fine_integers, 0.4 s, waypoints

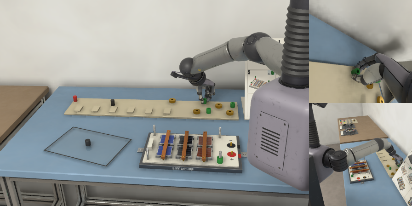R 605 -345 24, 0 -4 -100, 1 -100 4, 13, tips 12 25 105, 20 51 105, 5 48 106, -9 33 56. Base. Camera -297 663 694, 69 -57 -45, -65 -75 -5
60533,-34519,2413,31048,171,-29,1266,1232,2452,10452,2018,5114,10519,548,4841,10566,-872,3330,5556,0,0,0

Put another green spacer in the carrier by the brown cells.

60539,-34509,2385,31051,171,-29,0,1348,3445,10236,1918,5014,10419,458,4522,10291,-872,3330,5256,7,12,1
